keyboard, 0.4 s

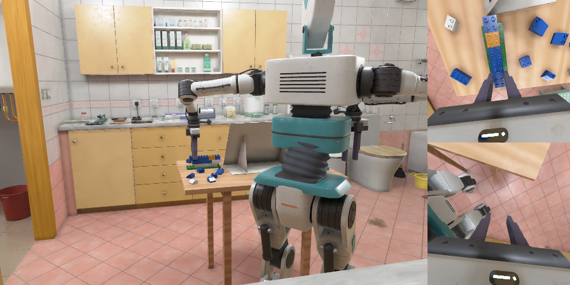R 585 330 1289, 0 100 0, 95 0 32, 46. L -113 409 1670, -1 100 0, 19 0 -98, 30. Base. Camera 475, 0 19 98, 100 1 0

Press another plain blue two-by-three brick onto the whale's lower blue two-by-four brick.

L> f8 s1 x30
